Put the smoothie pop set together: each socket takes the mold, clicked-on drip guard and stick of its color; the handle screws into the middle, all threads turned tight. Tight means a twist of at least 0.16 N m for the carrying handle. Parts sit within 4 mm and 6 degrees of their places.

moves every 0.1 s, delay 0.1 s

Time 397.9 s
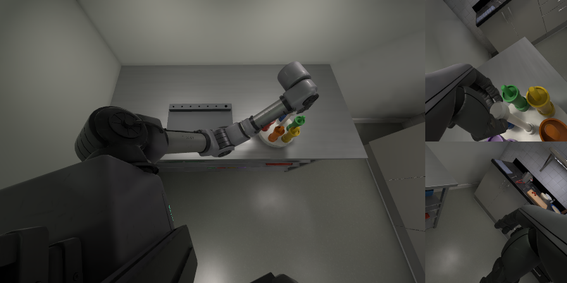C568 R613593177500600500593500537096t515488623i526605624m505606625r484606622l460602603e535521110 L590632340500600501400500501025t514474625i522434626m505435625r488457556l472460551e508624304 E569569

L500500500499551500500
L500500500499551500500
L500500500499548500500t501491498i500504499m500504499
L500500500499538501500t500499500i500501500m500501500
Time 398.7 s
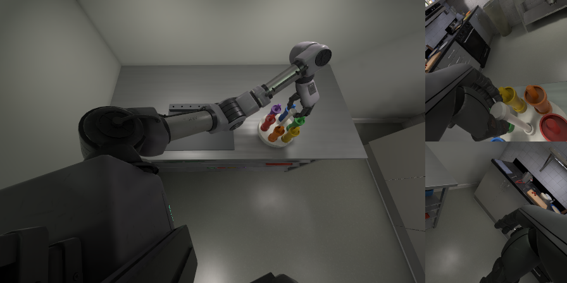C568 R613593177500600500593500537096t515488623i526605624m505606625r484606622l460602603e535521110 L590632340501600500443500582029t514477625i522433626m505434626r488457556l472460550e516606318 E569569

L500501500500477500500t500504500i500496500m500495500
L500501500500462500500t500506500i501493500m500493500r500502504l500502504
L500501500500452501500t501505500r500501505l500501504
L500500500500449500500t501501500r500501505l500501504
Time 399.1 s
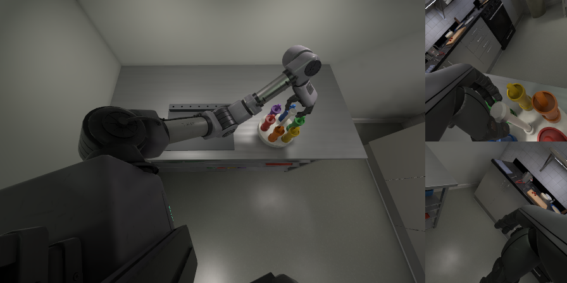C568 R613593177500600500593500537096t515488623i526605624m505606625r484606622l460602603e535520110 L590632340500600500410500544040t514482625i523427626m505427626r488459559l473461553e509618313 E569569

L501500500500448500500r500501506l500501505
L500501500500450500500t500498500r500501505
L500500500501449500500r500501504l500501504
L500500500501449501500t500499500
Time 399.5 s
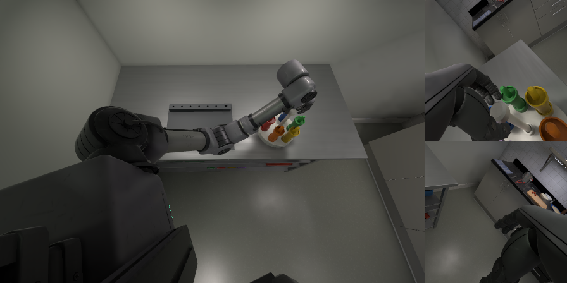C568 R613593177500600500593500537096t515488623i526605624m505606625r484606622l460602603e535520110 L590632340501600499405500468040t515481624i523426626m505426626r489460565l473462558e509625297 E569569

L501500499501448501500
L501500500501449501500
L500500500501448501500
L500500500501448501500
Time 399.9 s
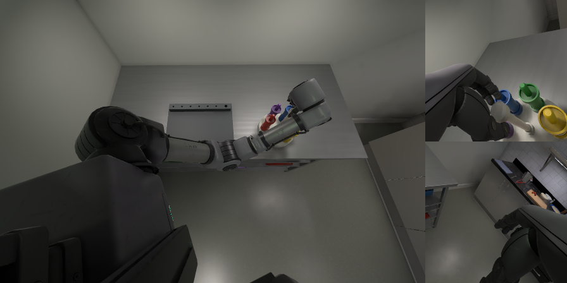C569 R613593177500600500593500537096t515488623i526605624m505606625r484606622l460602603e535520110 L590632340501600499446500416039t515480625i523426626m505426626r489460566l473463560e514623287 E569569

L501500499501448501500t500497500i499505500m500504500
L501500500500449501500t500495500i499507500m500506500
L500499500500453501500t500495500i499507500m500506500
L499499501501463501500t500495500i499508500m500506500
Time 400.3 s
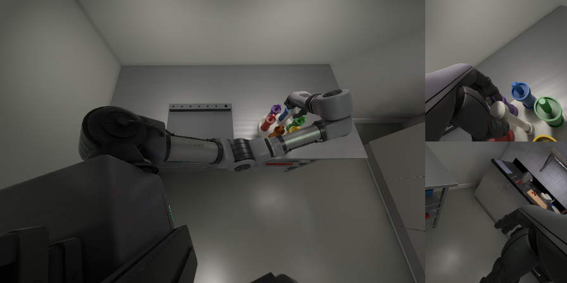C569 R613593177500600500593500537096t515488623i526605624m505606625r484606622l460602603e535521110 L590632340500600500527500404030t515476625i522432626m505431626r489460566l473463560e526609286 E569569

L499499500500475500500t500498500i499508500m500506500
L500500500500489500500t501500499i500502499m500506499
L500500500t501496499i500505498m500502499
L500500499500500500500t502489498i499507498m500503498r500500499l500500499
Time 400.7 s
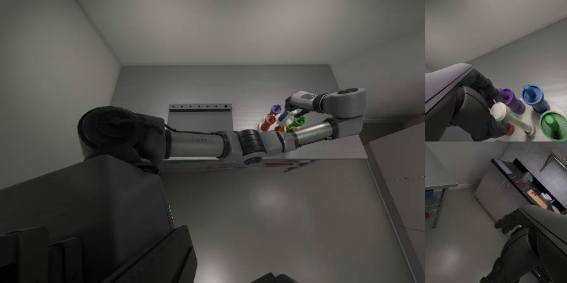C568 R613593177500600500593500537096t515488623i526605624m505606625r484606622l460602603e535521110 L590632340500600501548501412027t514477624i522435626m505435626r489460566l473463560e529603288 E569569

Lt502484497i499509498m500505498r500500497l500500497
hold
Lm500506498r500500497
L500500500500501500500t502484496i499511497m500507497r500500497l500500498
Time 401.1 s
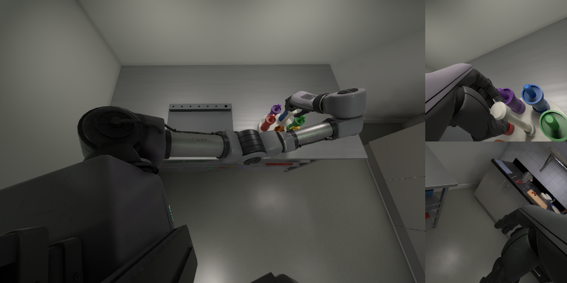C568 R613593177500600500593500537096t515488623i526605624m505606625r484606622l460602603e535521110 L590632340500600501548501412025t514475624i522435626m505435626r489460563l473463557e529603288 E569569

L500500500499507500500t502477493i499515495m500510495l500500498
L501500500499516500500i499514496m500510496r500500497l500500498
L501500500499530500500t502479494m500509497r500499497l500500498
L501500499499544500500l500499498
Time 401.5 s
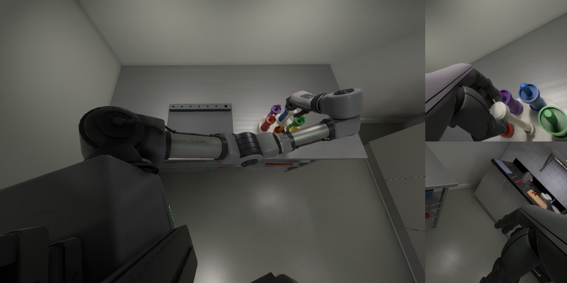C568 R613593177500600500593500537096t515488623i526605624m505606625r484606622l460602603e535520110 L590632340500600499525499403024t514475624i522435626m505436625r489460559l473463554e526609286 E569569

L500500499500550499500t503477493m500510496r500499498l500499498
L500500499500551499500t503475492i499516495m500511495r500499498l500499498
L500501499500552500500t503472490i499517494m500512494
L500500499500552500500t503471490i499518494m500513495r500499499l500499499
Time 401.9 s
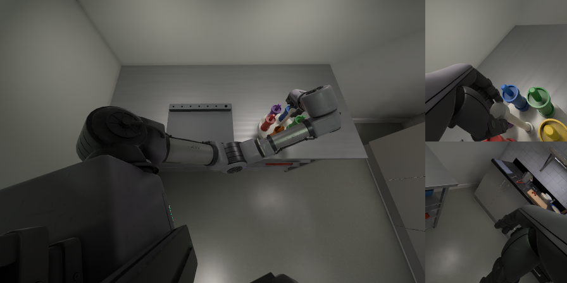C569 R613593177500600500593500537096t515488623i526605624m505606625r484606622l460602603e535521110 L591632340500600499451499413024t514474624i522435626m505436625r488458556l473461552e516622285 E569569

L500500499500552500500r500499499
L500500500500551500500t504471490m500513495l500499499
L500500500500552500500
L500500500499552500500
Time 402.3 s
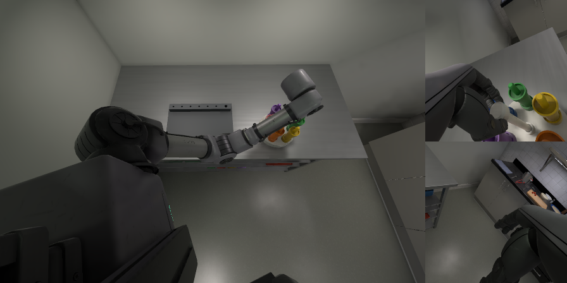C568 R613593177500600500593500537096t515488623i526605624m505606625r484606622l460602603e535521110 L591632340500600501407500463023t514474624i522436626m505436625r488457556l472460551e511625293 E569569

L500500500499551501500
L499500500499551501500
L499500500499552500500
L499500500499550500500t503476493i499514496m500510496
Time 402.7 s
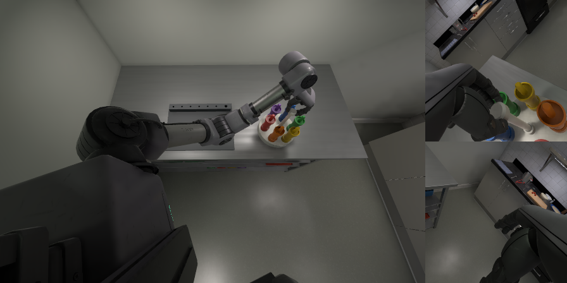C568 R613593177500600500593500537096t515488623i526605624m505606625r484606622l460602603e535521110 L591632340500600501408499539023t514475624i522436626m505436625r488457555l472460551e509620310 E569569

L499500500499541500500t501491498i500505499m500504499
L500500500499531500500t500501500i500499500m500499500
L500500500500518500500
Li500499500m500499500
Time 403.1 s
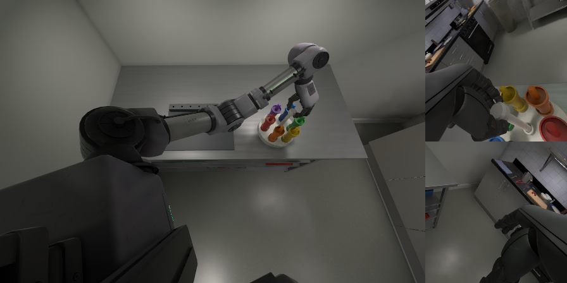C568 R613593177500600500593500537096t515488623i526605624m505606625r484606622l460602603e535521110 L590632340500600500443500582027t514477625i522434626m505435626r488457555l472460551e516606318 E569569

L500500500500494501500t499500500m500499500
L500500500500484501500t499502500i500498500m500497500
L500501500500469500500t500505499i501493499m500493499r500501503l500501502
L500501501500456500500t501506499i501491499m500492500r500501505l500501504
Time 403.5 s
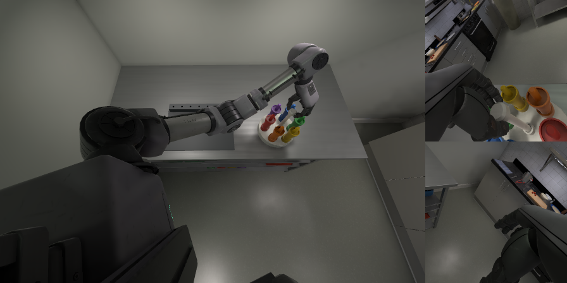C568 R613593177500600500593500537096t515488623i526605624m505606625r484606622l460602603e535521110 L591632340499600500425499566032t514479625i522431626m505431625r488458556l472460551e513612316 E569569

L500501500500450500500t501503500i501494499r500501505l501502505
L501500500500449500500t501500500i500498500m500498500r500501506l500502505
L500500500500448500500t500498500r500501505l500501505
L500500500501447500500r500501504
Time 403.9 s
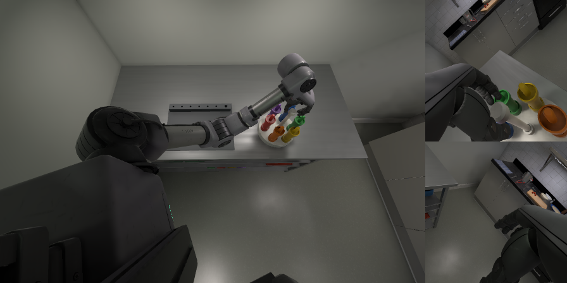C568 R613593177500600500593500537096t515488623i526605624m505606625r484606622l460602603e535520110 L590632340499600499400499497040t515482624i523426625m505426625r489459563l473463557e508624304 E569569

L500500500501447500500t500499500
L500500500501449501500r500500501
L500500500501449501500r500500501
L501500500501449501500
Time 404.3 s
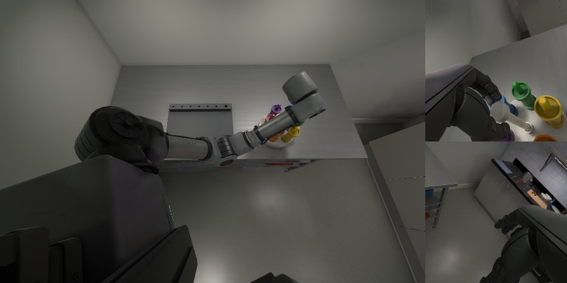C568 R613593177500600500593500537096t515488623i526605624m505606625r484606622l460602603e535520110 L590632340500600499425499434039t515481624i523426626m505426625r489460565l473463559e511625291 E569569

L501501500501449501500
L501500500501447501500t500499500i500502500m500501500
L500500499500449501500t500496500i499505500m500505500
L500499500500450501500i499506500
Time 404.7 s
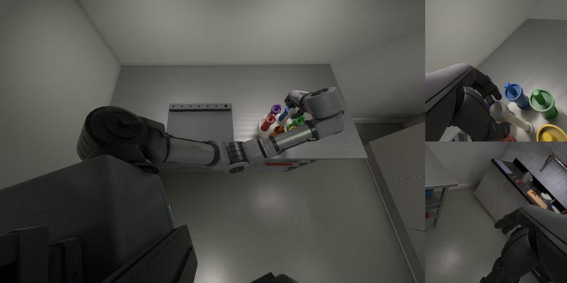C569 R613593177500600500593500537096t515488623i526605624m505606625r484606622l460602603e535521110 L590633340501600499502499400036t515479624i523428626m505428625r489460566l473463559e522615284 E569569

L500499500500458501500t500496500i499506500m500505500
L500499501501469501500t500496500i499506500m500505500
L499500500500483500500i499506500m500505500
L499500500500494500500t500501500i500501499m500505500
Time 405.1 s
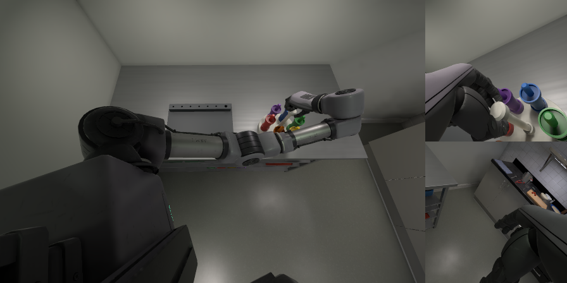C568 R613593177500600500593500537096t515488623i526605624m505606625r484606622l460602603e535521110 L590632340500600500546500411028t514476624i522434626m505433625r489460566l473463559e528604287 E569569

Lt501496499i500504499m500502499
Lt502484496i499508497m500505497r500500498l500500498
Lt503473492i499514496m500509495r500500497
Lt503471491i499515495m500511495l500500497
L500500500500503500500i499515495m500511496r500500497
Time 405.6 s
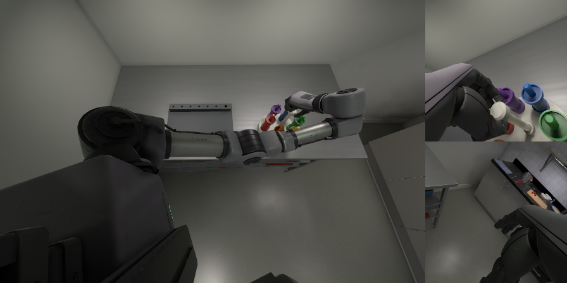C568 R613593177500600500593500537096t515488623i526605624m505606625r484606622l460602603e535521110 L590633340500600500548500412024t515475624i522435625m505436624r489460564l473463558e529603288 E569569

L500500500500511500500i499516495r500500497l500500498
L501500499500523500500l500500498
L501500499500538500500r500500497l500500498
L501500500500547500500
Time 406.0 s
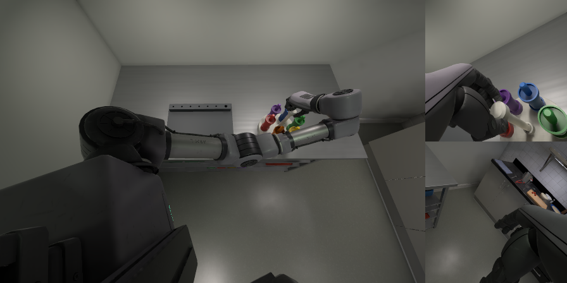C568 R613593177500600500593500537096t515488623i526605624m505606625r484606622l460602603e535521110 L590633340500600500525500403024t514474624i522435625m505435625r489460561l473463555e524611285 E569569

L500500500500551500500m500512495r500499497l500499498
L500500500500551500500
L500500499500552500500
L500500499500552500500r500499499l500499498
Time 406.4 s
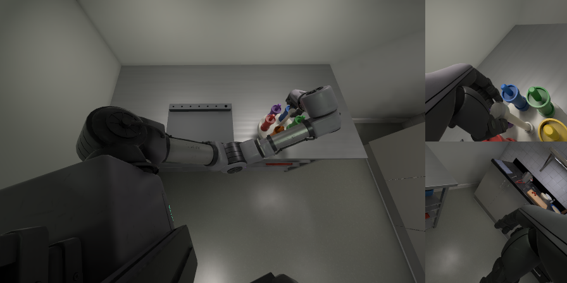C569 R613593177500600500593500537096t515488623i526605624m505606625r484606622l460602603e535521110 L590633340500600499452499413024t514474624i522435625m505435625r488459557l473462553e515622286 E569569

L500500500500552500500
L500500500500552500500
L500500499499552500500r500499499l500499499
L500500499499551500500
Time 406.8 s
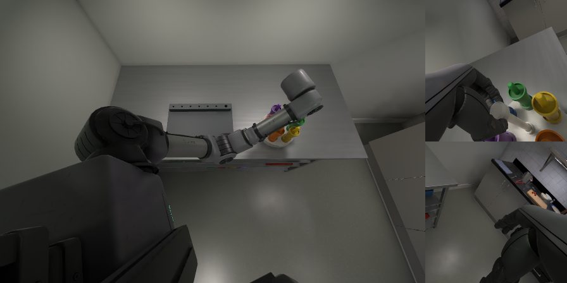C569 R613593177500600500593500537096t515488623i526605624m505606625r484606622l460602603e535521110 L591633340499600501404499471024t514474624i522435625m505436625r488458557l472461551e509625299 E569569

L500500500499553500500
L500500500499552500500
L500500500499552500500
L500500499499547500500t502484496i499509498m500506498
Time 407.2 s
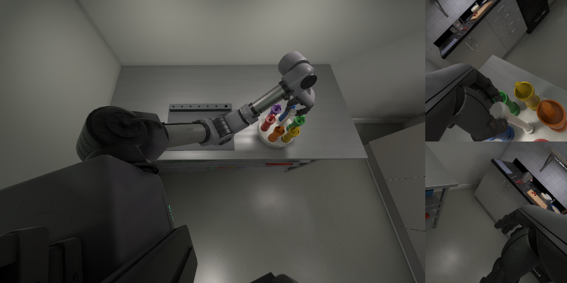C568 R613593177500600500593500537096t515488623i526605624m505606625r484606622l460602603e535521110 L590633340500600501412499547024t514474624i522435625m505436625r488457556l472460550e511615315 E569569

L500500500499537500500t500498500i500501500m500501500
L500500500499525500500t499500500i500499500m500499500
Lt499500500
L500500499500499501500t499500500i500499500m500499500
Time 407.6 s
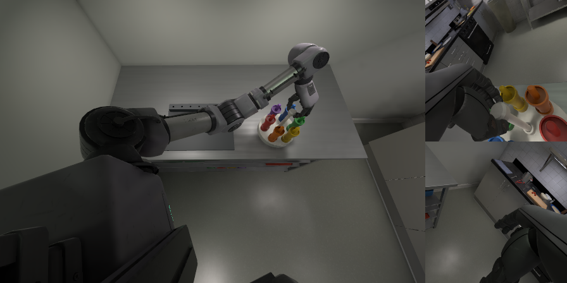C568 R613593177500600500593500537096t515488623i526605624m505606625r484606622l460602603e535521110 L590633340500600500444500583027t514476625i522434626m505435625r488457556l472460550e516606318 E569569

L500500499500489501500m500499500
L500501500500477500500t500504499i500496500m500495500
L500501501500462500500t501506499i501493500m500493500r500502504l500501504
L500501500500452500500t501504499m500494500r500501505l500501505
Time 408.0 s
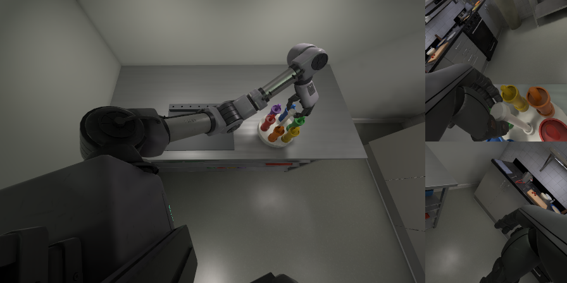C568 R613593177500600500593500537096t515488623i526605624m505606625r484606622l460602603e535521110 L590633340500600500425499566032t514479624i522431626m505431625r488457556l472460550e511614315 E569569

L501500499500450500500t501501500r500501505l500501505
L501500500500449500500r500501506l500501505
L500500500500448500500m500499500
L500501500501449500500t500499500r500501504l500501503
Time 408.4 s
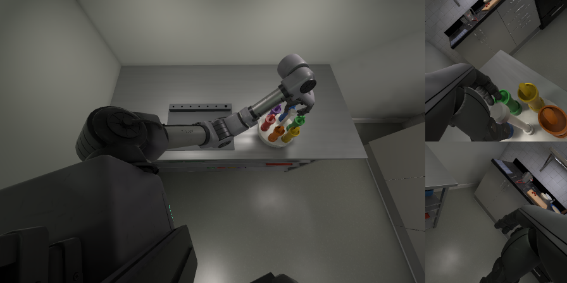C568 R613593177500600500593500537096t515488623i526605624m505606625r484606622l460602603e535520110 L591633340500600499400500496040t515481624i523426626m505427625r489459563l473462557e508624302 E569569

L500500500501448501500
L500500500501449501500
L501500500501449501500
L501500500501449501500
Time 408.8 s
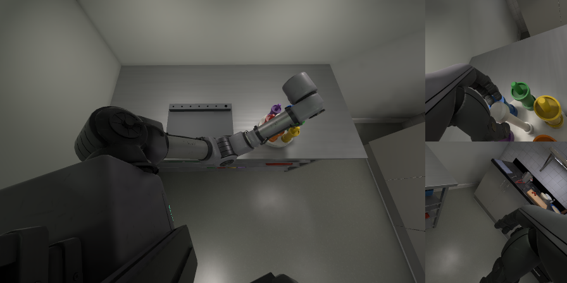C569 R613593177500600500593500537096t515488623i526605624m505606625r484606622l460602603e535520110 L590633340500600499432499427039t515481624i523426626m505426625r489460566l473462559e514623287 E569569

L500500500501449501500
L500500500501448501500t500498500i500505499m500503500
L500500500500449501500t500496500i499507499m500505500
L500499500500453501500
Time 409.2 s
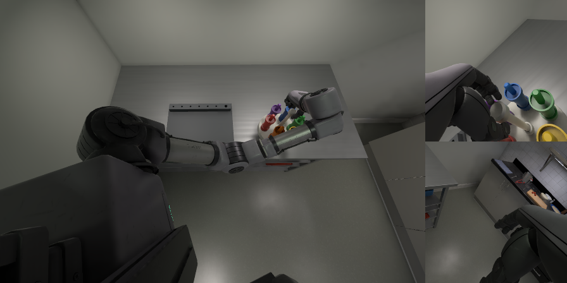C569 R613593177500600500593500537096t515488623i526605624m505606625r484606622l460602603e535521110 L590633340501600499501499400036t515480624i523429625m505428625r489460566l473462559e523613285 E569569

L500499500501462501500t500496500i500504500m500505500
L500500500501475500500t500497500i500503500m500505500
L499500500500489500500t500497500i500501500m500505500
Lm500501500
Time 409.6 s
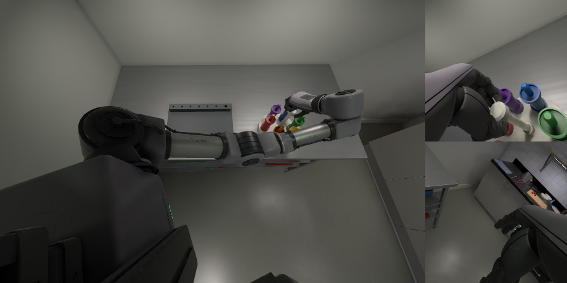C568 R613593177500600500593500537096t515488623i526605624m505606625r484606622l460602603e535521110 L590633340500600500546500411028t515476624i522433625m505433625r489460566l473462559e529604287 E569569

Lt502487497i500505499m500505498r500500498l500500499
Lt502480494i499509497m500508496r500500497l500500497
Lt502481495
L500500500500501500500t502481495i499511497m500509497r500500497
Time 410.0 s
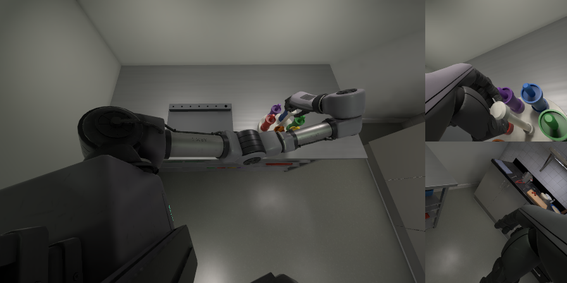C569 R613593177500600500593500537096t515488623i526605624m505606625r484606622l460602603e535521110 L590633340500600500548500412025t515474624i522434625m505434625r489460563l473462557e529603288 E569569

L500500500500507500500r500500497l500500498
L500500500500515500500i499510498l500500498
L500500500500529500500r500500497l500500498
L501501500500541500500t501481495l500499498
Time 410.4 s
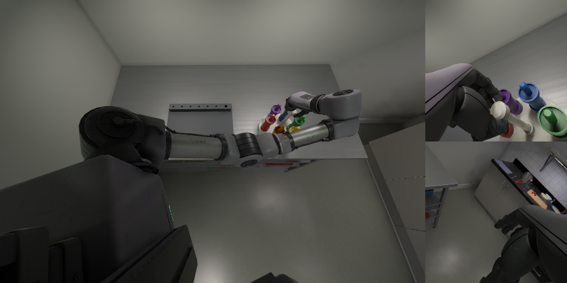C568 R613592177500600500593500537096t515488623i526605624m505606625r484606622l460602603e535520110 L590633340500600500526500403025t515474624i522434625m505435625r489460560l473462555e525609286 E569569

L500501500500547500500t501480494i499511497m500509496r500499497l500499498
L500501500500548500500t501477493i499512496m500510496l500499498
L500501500500548500500t502474492i499514496m500512495r500499498l500499498
L500501500500548500500t502473491r500499499
